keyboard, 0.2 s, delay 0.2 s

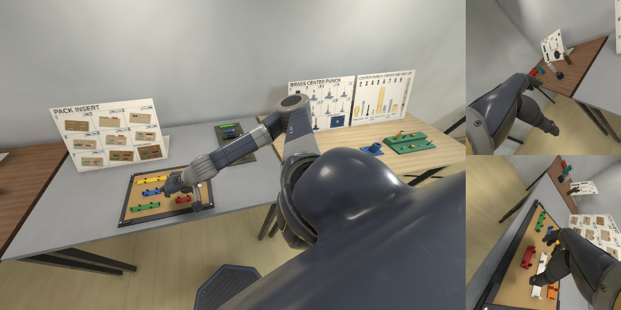R -203 559 300, -6 96 26, -99 -3 -11, 85, tips 15 -3 124, 22 98 126, 5 96 126, -13 70 116, -26 79 112. L -616 373 -7, -35 93 14, 86 37 -35, 96, tips 15 12 123, 21 -106 124, 4 -106 125, -13 -107 122, -28 -104 102. Base. Head -40 48. Camera 628, 0 74 67, 100 0 0

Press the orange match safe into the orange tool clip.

R> z11 index 1 1 -1 little 0 3 -2
